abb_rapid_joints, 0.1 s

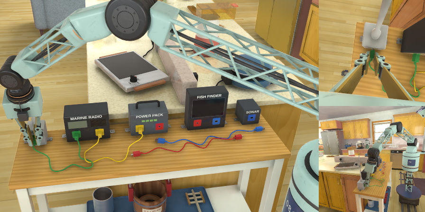R joints 26 67 59 -16 50 74, 950 -530 58, 0 -24 -97, -100 1 0, 14. Torso joints 236. Base. Camera 693 670 916, -17 -83 -53, -98 19 1
MoveAbsJ [26.1,66.6,58.6,-16.1,49.9,74.5], vmax, fine, tool0;
g_MoveTo 13.9;
Set_torso [235.8];
Set_base [0.0,0.0,0.0];

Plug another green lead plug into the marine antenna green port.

MoveAbsJ [26.3,66.8,58.3,-17.0,49.6,74.8], vmax, fine, tool0;
g_MoveTo 0.0;
